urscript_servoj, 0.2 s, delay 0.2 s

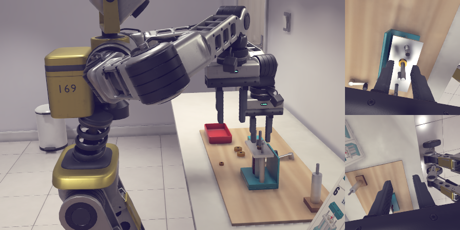R joints 121 70 -98 128 -69 100 -31, 317 -266 293, 0 0 -100, -100 0 0, 37. L joints 96 7 -104 81 99 -79 -18, 449 -23 150, 0 0 -100, -100 1 0, 31. Torso joints 431. Base. Camera 140 -1178 581, 5 96 -29, 100 -6 -3
servoj([2.1175, 1.2277, -1.7184, 2.2275, -1.2029, 1.7509, -0.5495]) # right
rq_move(169) # right
servoj([1.6830, 0.1266, -1.8075, 1.4209, 1.7195, -1.3733, -0.3104]) # left
rq_move(184) # left
set_torso([0.431])
set_base([0.000, 0.000, 0.0000])

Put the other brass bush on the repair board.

servoj([1.6462, 0.1219, -1.8251, 1.4139, 1.6872, -1.3442, -0.3079]) # left
